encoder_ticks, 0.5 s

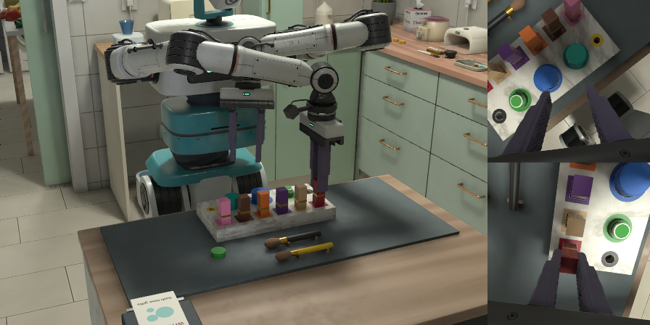R joints 106 -12 -109 65 -66 77 -17, 446 120 90, 0 1 -100, -100 0 0, 21. L joints 107 16 -92 129 86 -80 85, 317 -15 134, 27 -16 -95, -50 -86 0, 51. Torso joints 304. Base. Camera 1631 -549 698, -86 35 -38, 38 93 -1
3258,1908,808,2793,1301,2923,1850,21,3264,2233,1002,3521,3028,1140,3011,51,304,0,0,2048

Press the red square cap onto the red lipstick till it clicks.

3249,1907,803,2795,1296,2915,1852,33,3264,2233,1002,3521,3028,1140,3011,51,304,0,0,2048
